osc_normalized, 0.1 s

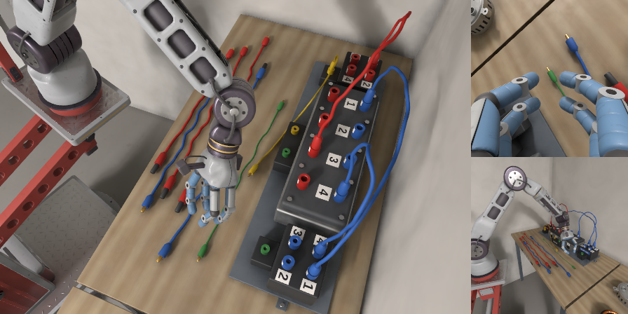R 237 -579 126, -52 -12 -84, 25 93 -29, 24, tips 18 -20 146, 18 20 146, -18 20 146, -18 -20 147. Base. Camera 30 -827 852, 41 34 -85, 64 -77 1

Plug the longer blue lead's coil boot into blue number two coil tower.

[-0.066, 0.042, -0.031, 0.051, 0.088, 0.062, 0.63, 0.000, 0.000, 0.000, 0.000, 0.000, 0.000, 0.000, 0.000, 0.000, 0.000, 0.000, 0.000, 0.000, 0.000, 0.000]
